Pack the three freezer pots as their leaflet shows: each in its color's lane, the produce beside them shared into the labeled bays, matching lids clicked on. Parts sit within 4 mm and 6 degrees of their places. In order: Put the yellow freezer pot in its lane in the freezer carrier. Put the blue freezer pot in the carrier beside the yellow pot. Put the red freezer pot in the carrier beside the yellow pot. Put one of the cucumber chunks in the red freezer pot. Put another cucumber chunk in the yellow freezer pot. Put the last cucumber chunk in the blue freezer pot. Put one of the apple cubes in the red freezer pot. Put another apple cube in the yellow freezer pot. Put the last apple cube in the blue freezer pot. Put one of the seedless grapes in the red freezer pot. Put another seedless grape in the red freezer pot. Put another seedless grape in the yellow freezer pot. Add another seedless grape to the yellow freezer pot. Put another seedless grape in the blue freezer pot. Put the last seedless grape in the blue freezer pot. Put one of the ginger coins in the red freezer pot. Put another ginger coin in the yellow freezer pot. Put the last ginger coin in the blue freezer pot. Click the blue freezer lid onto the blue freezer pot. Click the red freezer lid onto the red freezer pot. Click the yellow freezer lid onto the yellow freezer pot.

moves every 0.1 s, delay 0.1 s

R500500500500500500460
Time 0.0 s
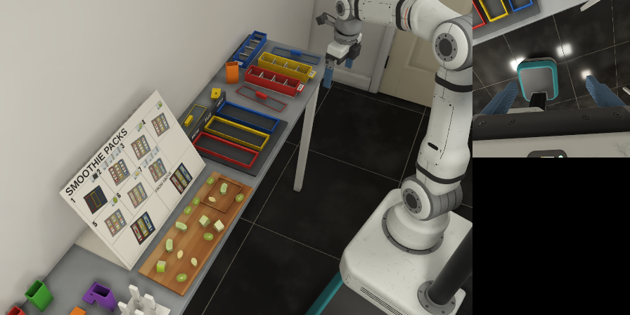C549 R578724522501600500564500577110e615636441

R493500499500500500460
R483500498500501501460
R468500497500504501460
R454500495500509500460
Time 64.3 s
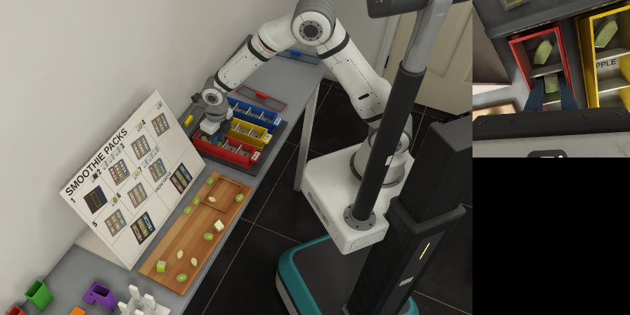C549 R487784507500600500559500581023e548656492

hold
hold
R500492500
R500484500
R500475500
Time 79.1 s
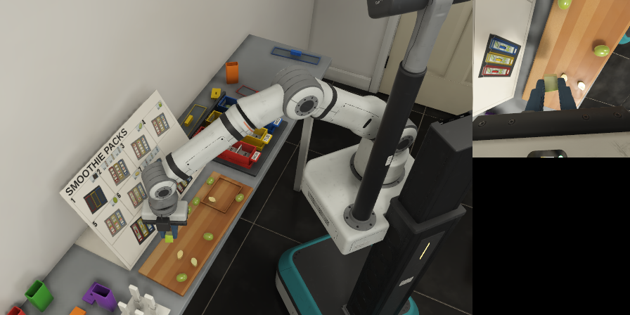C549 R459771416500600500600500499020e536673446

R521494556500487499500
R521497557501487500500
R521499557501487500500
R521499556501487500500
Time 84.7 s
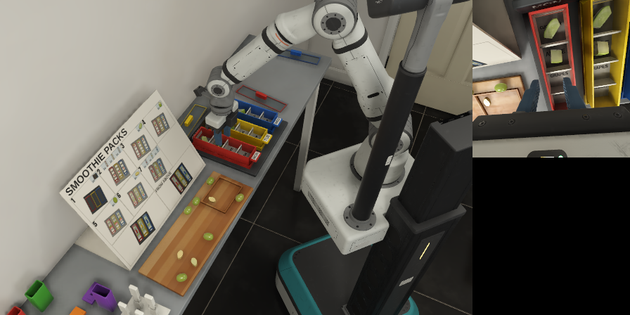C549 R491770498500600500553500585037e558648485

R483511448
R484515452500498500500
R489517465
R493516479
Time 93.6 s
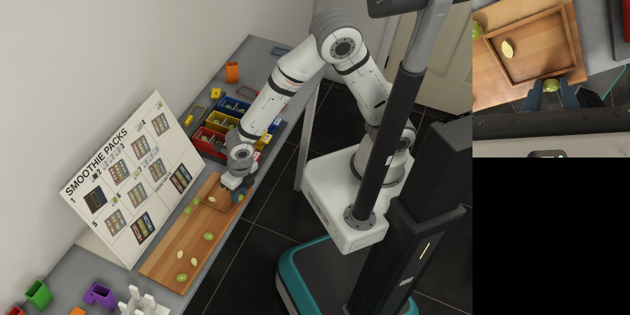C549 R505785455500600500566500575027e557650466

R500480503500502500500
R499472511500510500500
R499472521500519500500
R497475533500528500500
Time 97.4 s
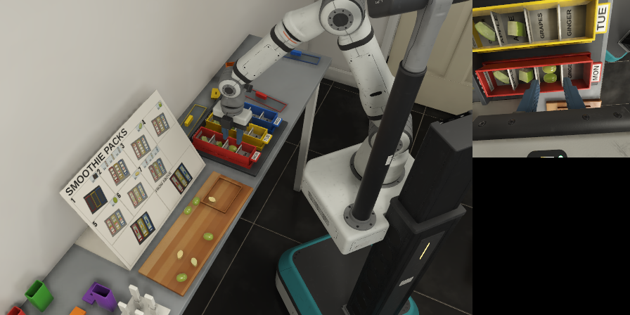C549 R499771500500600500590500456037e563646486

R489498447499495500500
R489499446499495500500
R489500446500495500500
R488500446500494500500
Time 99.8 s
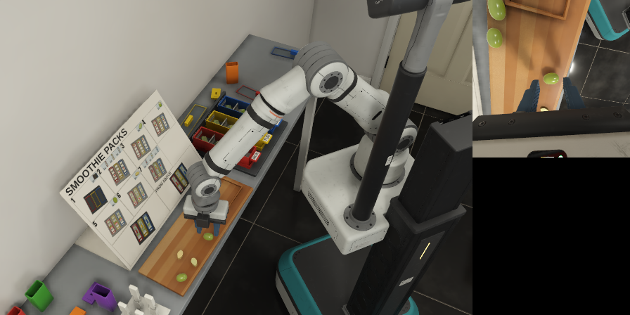C549 R483780421500600499598500482037e548660449

R500512500
R500508500500500500489
R500505500
hold
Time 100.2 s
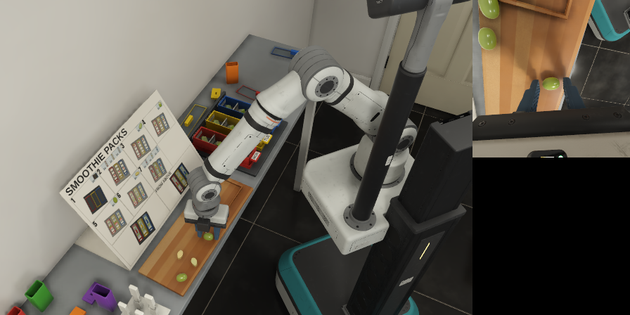C549 R483785421500600500598500482037e546662449

R500501500
hold
hold
R500500500500500500497
R500500500500500500496
R500500500500500500509
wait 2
R500491501
R501482503
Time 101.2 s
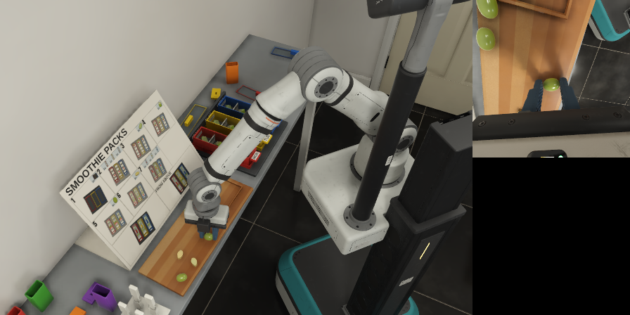C549 R483785421500600500598500482027e545662448

R503475512
R506475523500501500500
R509477537500502500500
R512481547501504500500
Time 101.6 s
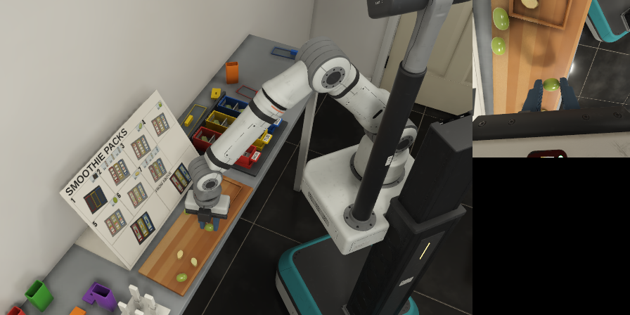C549 R484777426500600499598500482027e550657452

R513485552501505500500
R513489553501505500500
R514493554500505500500
R514496554500506500500
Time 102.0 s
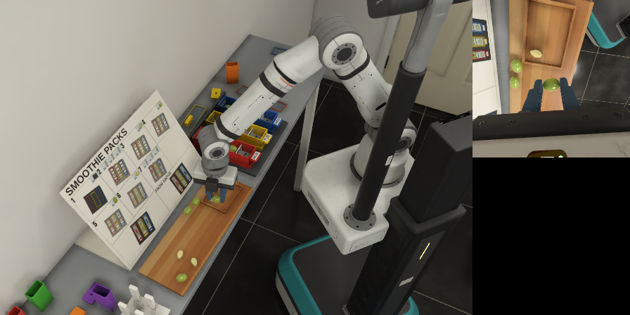C549 R489770446500600500597500476027e557650463

R513498554500506500500
R513499554501505500500
R514500555501505500500
R514499555501505500500
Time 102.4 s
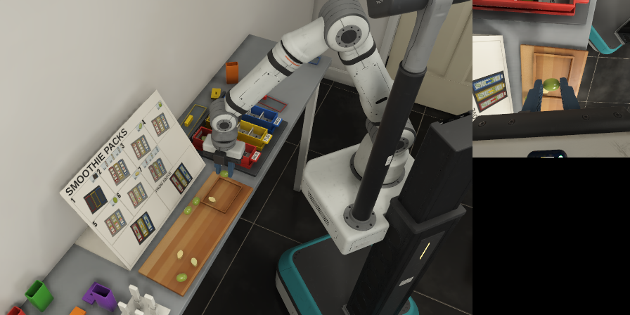C549 R494769468500600499595500468027e562646473

R514500555501505499500
R513500554501505499500
R513500554500506500500
R513500554500506500500
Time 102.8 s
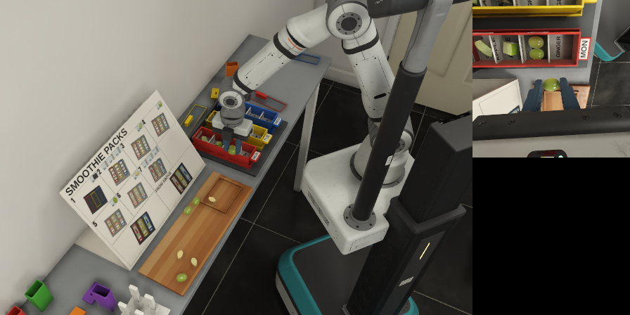C549 R500769490500600500592500462027e565644482

R513502554501504500500
R512504550501503500500
R510507538
R506507525
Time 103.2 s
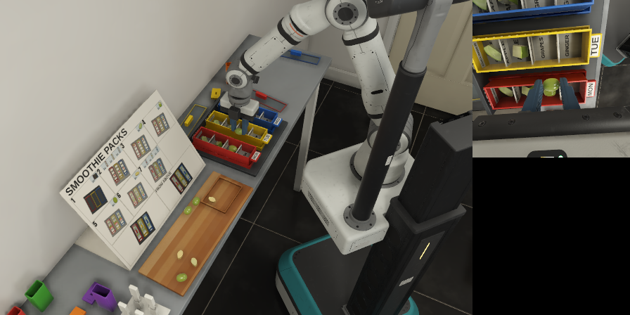C549 R505770512500600499590500456027e567644491

R502505511
hold
hold
hold
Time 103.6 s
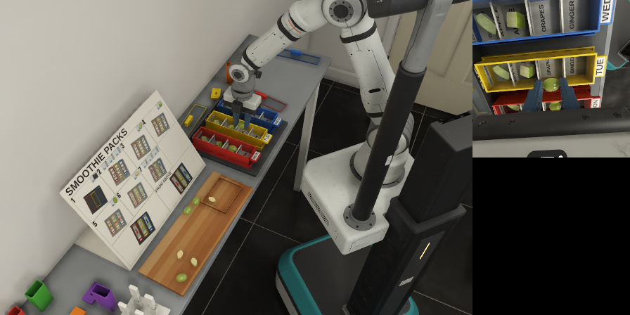C549 R507772519500600500589500455027e566645494

R500500500
R501501500
R501507500
R500513500
R500517500
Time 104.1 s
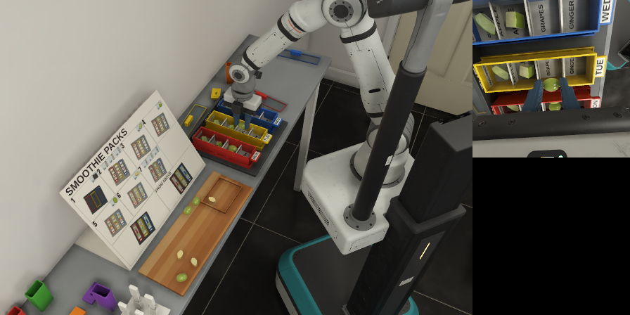C549 R507773519500600500589500455027e566646494

R500516500500500500510
R500511500
hold
R500501500
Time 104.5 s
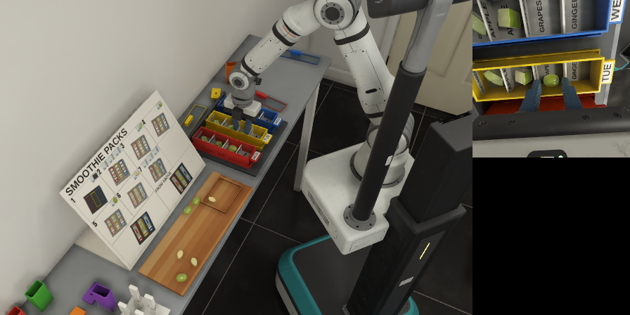C549 R507779519500600500589500455037e562648496

hold
R500500500500500500493
hold
hold
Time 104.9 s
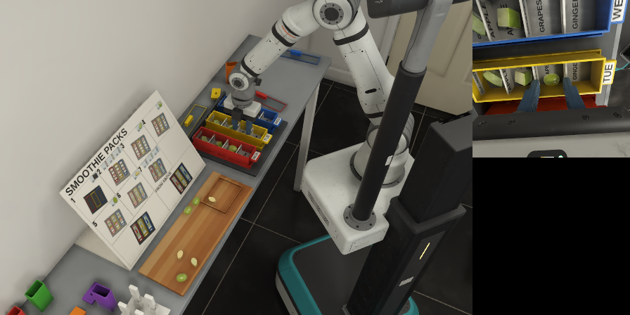C549 R507780519500600500589500455033e561648496

hold
hold
R500495500
R501489500
R501484500
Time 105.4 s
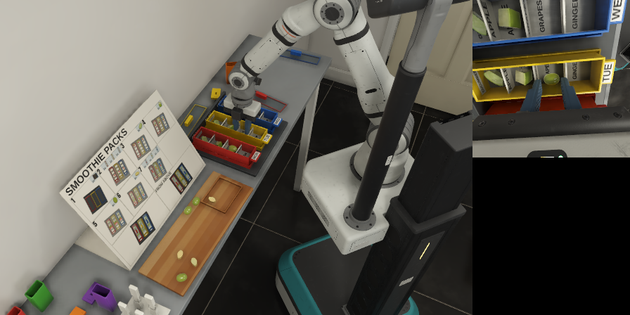C549 R507778519500600500589500455030e562648496

R500482498500500500507
R496484488
R492487475500499500500
R487491461500497500500
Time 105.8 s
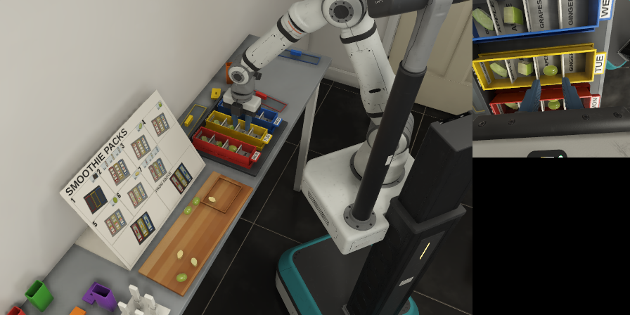C549 R506772516500600500589500455037e566645494

R484495452500495500500
R483498447500492500500
R483499446500490500500
R483500445499490500500
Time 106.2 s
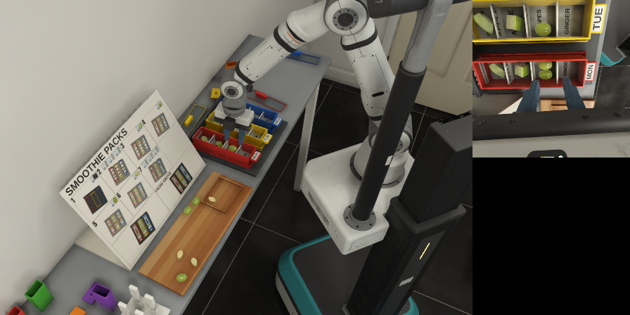C549 R500770496500600501593500463037e565645486

R483500446499490500500
R482500446499489500500
R483500446499489500500
R483500445499490500500
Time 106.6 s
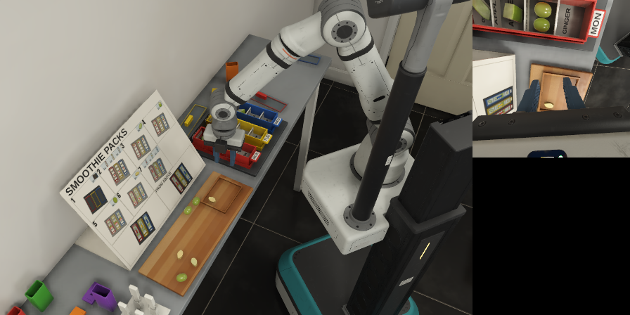C549 R493770474500600500597500477037e561646476

R483500446500490500500
R482500446500489500500
R482500446499489500500
R483500446499489500500
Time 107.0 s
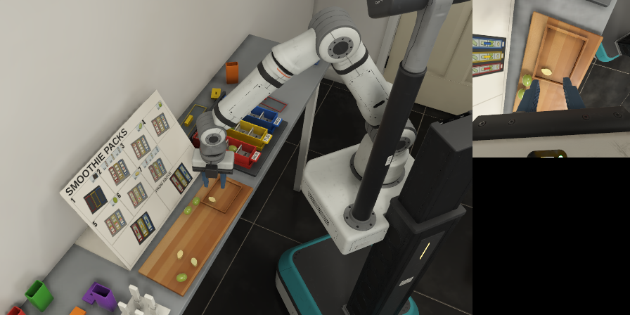C549 R486770452500600501600500492037e556650467

R483499446499490501500
R483500446500490501500
R483500446500490500500
R482500446499489500500
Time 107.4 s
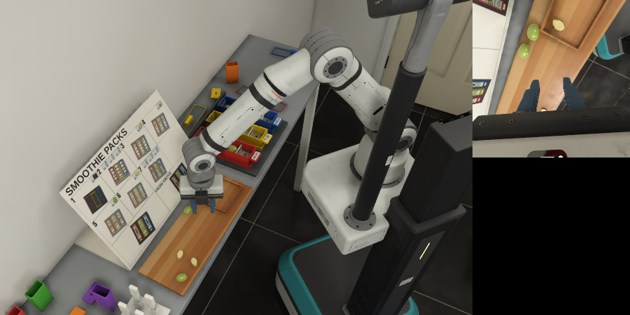C549 R479770430500600501600500507037e551655456

R482501447499489500500
R483503447499490500500
R483506447500491500500
R484511449500492500500
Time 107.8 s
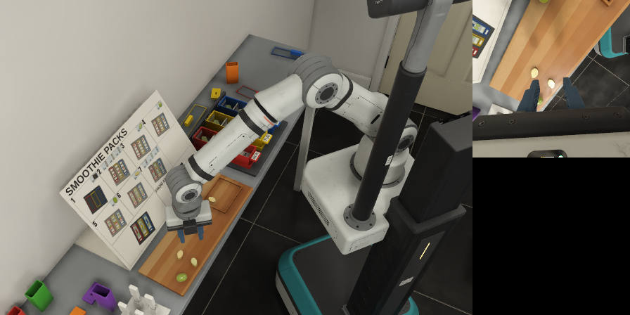C549 R472771408501600500598499521037e545664445

R485515454500494501500
R489517467499497501500
R493516480
R497510492499500500500
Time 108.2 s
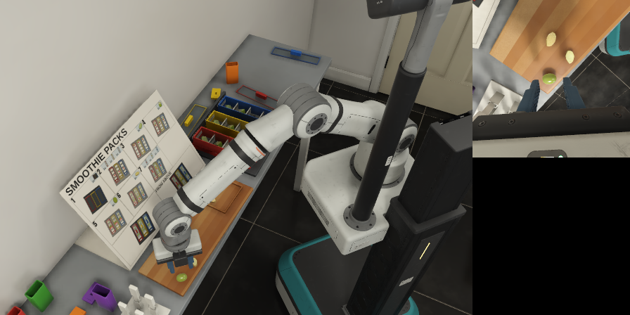C549 R467777391500600500596500528037e539676434

hold
hold
hold
hold
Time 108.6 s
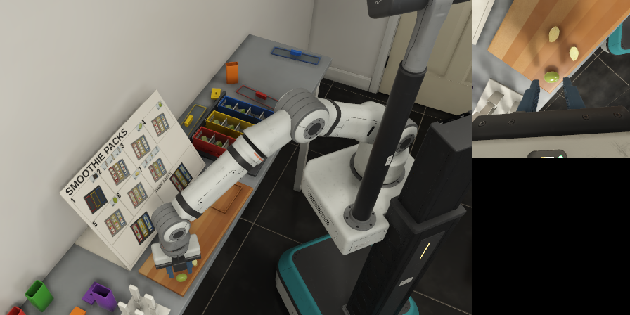C549 R466779390500600500596500528037e538679433

R500506501
R501512501500499500500
R501516501
R500515500500500500489
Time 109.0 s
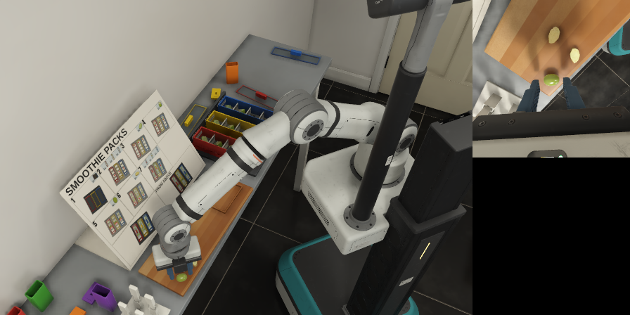C549 R466782390500600500596500529037e538680433

R500510500
R500505500
hold
hold
hold
